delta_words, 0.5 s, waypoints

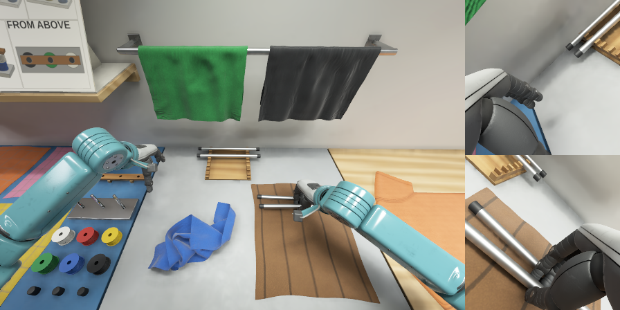R 208 508 286, 0 100 1, 1 -1 100, 9, tips 15 36 124, 21 59 126, 4 60 125. L -240 436 359, 0 100 0, 0 0 -100, 96, tips 15 12 123, 21 -106 124, 4 -106 125. Base. Head 0 45. Camera 1289, 0 71 71, 100 0 0

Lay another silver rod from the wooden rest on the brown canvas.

R down 4 close 9t502520492i499486494m500494497 B500500500 E500500
